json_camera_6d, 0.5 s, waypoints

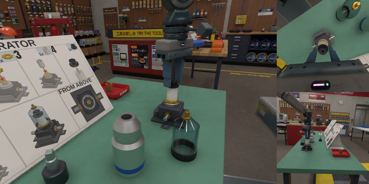R 104 -34 483, 3 92 38, -76 27 -59, 42. Camera 1085, -3 -92 -38
{"arm": {"position": [0.104, -0.034, 0.483], "rotation": [0.648, 0.273, -0.711, -0.761, 0.268, -0.591], "gripper": 0.042}}

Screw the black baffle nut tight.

{"arm": {"position": [0.104, -0.034, 0.483], "rotation": [0.966, -0.123, 0.226, 0.256, 0.360, -0.897], "gripper": 0.042}}
